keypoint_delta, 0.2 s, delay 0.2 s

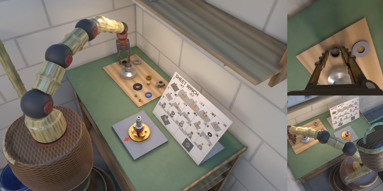R -146 1068 1381, 0 100 0, 99 0 16, 47. Base. Camera 1104, 0 72 69, 100 0 0

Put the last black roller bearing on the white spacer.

R500500500516500502484500497 B500500500
